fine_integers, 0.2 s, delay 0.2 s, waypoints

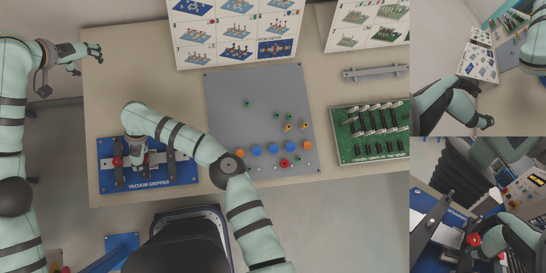R 434 57 62, 0 0 -100, -92 40 0, 26, tips 13 19 105, 20 57 106, 5 58 105. L 662 124 296, 0 0 -100, -49 87 0, 50, tips 13 -8 105, 20 -71 106, 5 -71 106. Base. Camera 308 -125 1042, 17 -2 -99, -15 -99 0
43423,5668,6248,17175,-26274,-12,2558,1257,1935,10466,1994,5723,10555,526,5783,10532,66221,12394,29566,-7926,30372,-24,4999,1263,-806,10463,2034,-7063,10551,540,-7068,10565,0,0,0

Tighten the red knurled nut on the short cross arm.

43395,5689,6192,8597,-30216,136,875,1344,3365,10132,1894,5223,10355,526,5383,10332,66212,12324,29575,-7911,30399,58,5002,1267,-783,10464,2032,-7118,10550,539,-7121,10566,1,0,-1
